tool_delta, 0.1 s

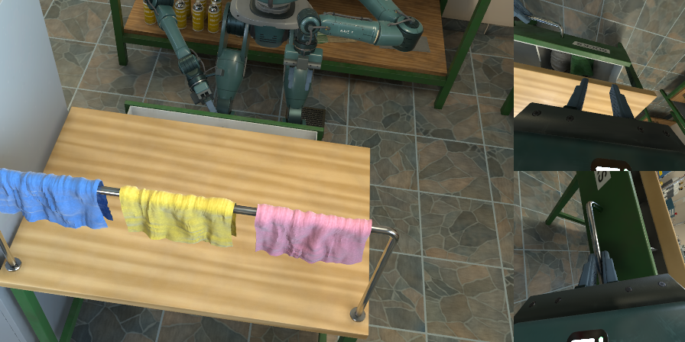R -30 1514 1391, 50 46 -73, -6 -82 -56, 12. L 219 1282 1333, -2 97 -23, 99 -1 -12, 40. Base. Camera 2210, 6 79 61, 100 -7 0

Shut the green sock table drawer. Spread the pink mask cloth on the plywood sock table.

R488514517499499499489 L499510486500494500500 B500500500
